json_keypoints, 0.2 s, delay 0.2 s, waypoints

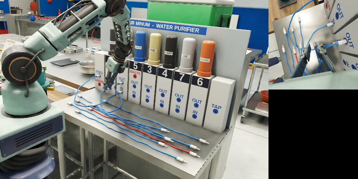R 577 148 112, 2 42 -91, 100 -4 0, 22. Base. Camera -316 -682 563, 76 55 -36, 60 -80 5
{"arm": {"points": [575.1, 98.1, 221.2, 555.9, 149.2, 112.2, 598.4, 147.5, 112.3]}, "base": [0.0, 0.0, 0.000]}

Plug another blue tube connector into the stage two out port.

{"arm": {"points": [575.0, 98.6, 171.4, 556.2, 149.7, 62.4, 598.7, 148.0, 62.5]}, "base": [-0.2, 0.0, 0.000]}
